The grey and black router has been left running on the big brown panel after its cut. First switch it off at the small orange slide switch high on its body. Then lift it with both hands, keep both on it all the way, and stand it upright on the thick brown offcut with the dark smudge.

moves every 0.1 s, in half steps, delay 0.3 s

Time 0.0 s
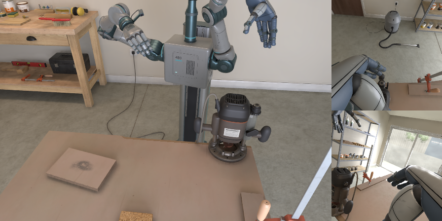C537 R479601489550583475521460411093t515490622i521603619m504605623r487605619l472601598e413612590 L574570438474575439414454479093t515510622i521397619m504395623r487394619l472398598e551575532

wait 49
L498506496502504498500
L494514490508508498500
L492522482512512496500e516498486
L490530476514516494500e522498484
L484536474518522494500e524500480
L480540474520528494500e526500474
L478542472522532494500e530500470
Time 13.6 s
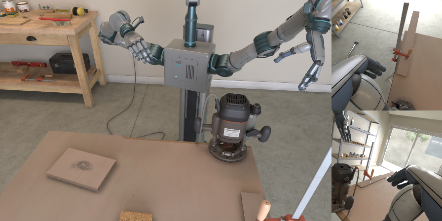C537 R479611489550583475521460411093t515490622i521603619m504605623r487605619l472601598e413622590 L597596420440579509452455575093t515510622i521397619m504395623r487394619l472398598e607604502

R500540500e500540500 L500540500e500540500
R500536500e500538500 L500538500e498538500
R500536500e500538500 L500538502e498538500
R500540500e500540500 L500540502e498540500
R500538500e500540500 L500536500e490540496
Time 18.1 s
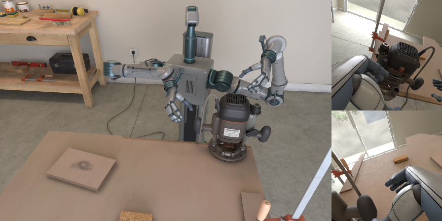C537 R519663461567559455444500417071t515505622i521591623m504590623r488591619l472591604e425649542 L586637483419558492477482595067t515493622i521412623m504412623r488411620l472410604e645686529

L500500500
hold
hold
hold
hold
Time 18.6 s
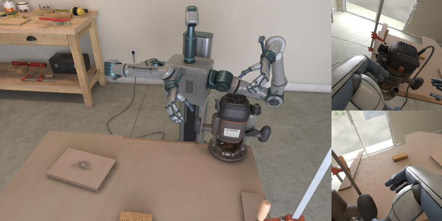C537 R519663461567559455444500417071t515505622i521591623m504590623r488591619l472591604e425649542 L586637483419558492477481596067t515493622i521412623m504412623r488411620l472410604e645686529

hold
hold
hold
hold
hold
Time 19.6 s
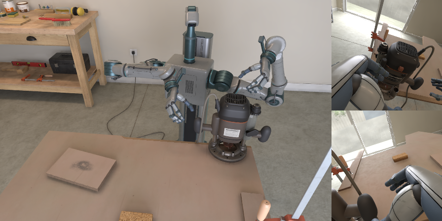C537 R519663461567559455444500417071t515505622i521591623m504590623r488591619l472591604e425649542 L586637483419559492477481596067t515493622i521412623m504412623r488411620l472410604e645686529

hold
hold
hold
hold
hold
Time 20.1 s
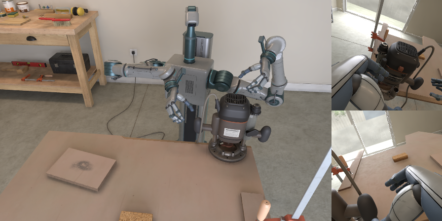C537 R519663461567559455444500417071t515505622i521591623m504590623r488591619l472591604e425649542 L586637483419559492477481596067t515493622i521412623m504412623r488411620l472410604e645686529

hold
hold
hold
hold
hold
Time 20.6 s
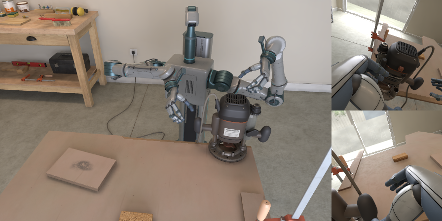C537 R519663461567559455444500417071t515505622i521591623m504590623r488591619l472591604e425649542 L586637483419559492477481596067t515493622i521412623m504412623r488411620l472410604e645686529

hold
hold
hold
hold
hold
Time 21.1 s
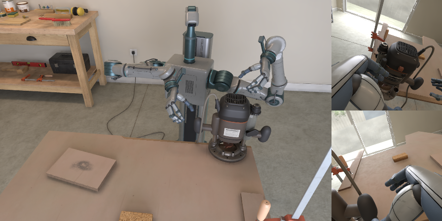C537 R519663461567559455444500417071t515505622i521591623m504590623r488591619l472591604e425649542 L586637483419559492477481596067t515493622i521412623m504412623r488411620l472410604e645686529

hold
hold
hold
hold
hold
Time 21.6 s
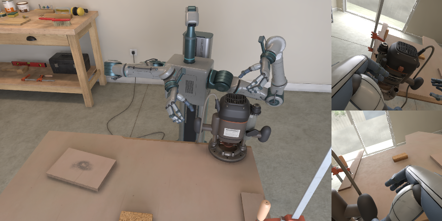C537 R519663461567559455444500417071t515505622i521591623m504590623r488591619l472591604e425649542 L586637483419559492477481596067t515493622i521412623m504412623r488411620l472410604e645686529

hold
hold
hold
hold
hold
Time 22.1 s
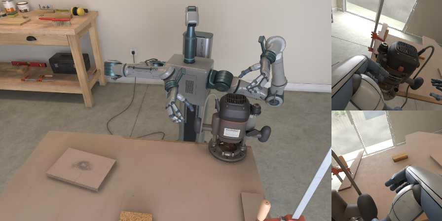C537 R519663461567559455444500417071t515505622i521591623m504590623r488591619l472591604e425649542 L586637483419559492477481596067t515493622i521412623m504412623r488411620l472410604e645686529

hold
hold
hold
hold
hold
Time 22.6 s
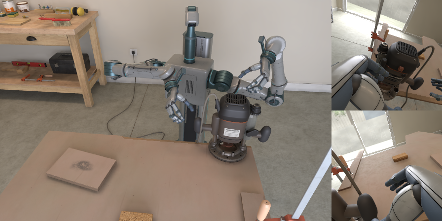C537 R519663461567559455444500417071t515505622i521591623m504590623r488591619l472591604e425649542 L586637483419559492477481596067t515493622i521412623m504412623r488411620l472410604e645686529

hold
hold
hold
hold
hold
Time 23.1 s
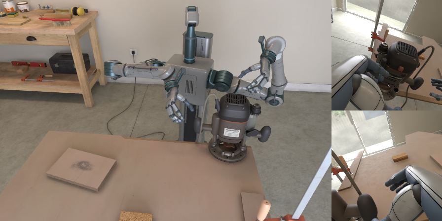C537 R519663461567559455444500417071t515505622i521591623m504590623r488591619l472591604e425649542 L586637483419559492477481596067t515493622i521412623m504412623r488411620l472410604e645686529

hold
hold
hold
hold
hold
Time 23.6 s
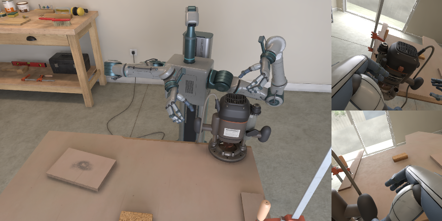C537 R519663461567559455444500417071t515505622i521591623m504590623r488591619l472591604e425649542 L586637483419559492477481596067t515493622i521412623m504412623r488411620l472410604e645686529

hold
R502502498
R512512492 L496504498
R522522484 L494508494
R528528480 L492510490e502502510
